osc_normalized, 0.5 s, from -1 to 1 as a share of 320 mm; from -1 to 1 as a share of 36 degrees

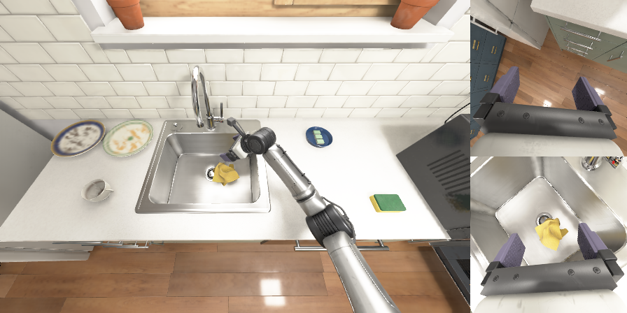R 608 64 1010, 28 64 -72, 92 -39 1, 94. L 5 617 1109, 38 48 -79, 33 -87 -37, 94. Base. Head 6 57. Camera 229 7 1543, 54 6 -84, 10 -99 0

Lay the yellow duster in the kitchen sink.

[-0.002, -0.009, 0.021, 0.014, -0.001, 0.015, -1.00, 0.000, 0.000, 0.000, 0.000, 0.000, 0.000, -1.00, 0.000, 0.000, 0.000, 0.000, 0.000]
